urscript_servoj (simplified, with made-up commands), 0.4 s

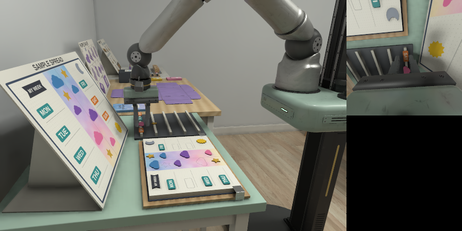R joints -22 53 -25 90 30 44 71, 611 50 52, -1 0 -100, 100 5 -1, 25. Torso joints 539. Base. Camera 602 855 356, -11 -94 -33, -99 12 1
servoj([-0.3897, 0.9197, -0.4448, 1.5779, 0.5166, 0.7717, 1.2436])
rq_move(197)
set_torso([0.539])
set_base([0.000, 0.000, 0.0000])

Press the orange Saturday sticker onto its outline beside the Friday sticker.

servoj([-0.3801, 0.9352, -0.4408, 1.5631, 0.5211, 0.7648, 1.2412])
